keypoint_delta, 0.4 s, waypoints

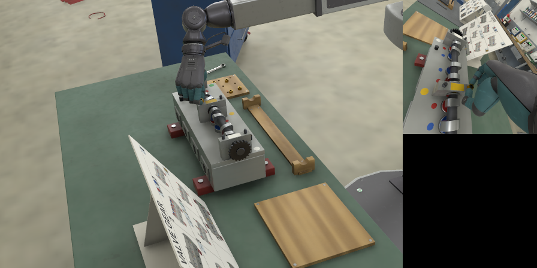R -85 706 1224, 0 100 1, -20 1 -98, 0, tips 18 35 103, 19 59 104, 7 34 82, -8 30 74, -17 31 65. Base. Camera 850, -6 55 83, 99 12 0

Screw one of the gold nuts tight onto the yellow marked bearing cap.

R503500501515499491487499512t501506498i501493497m500498493r500498494l502500493 B500500500
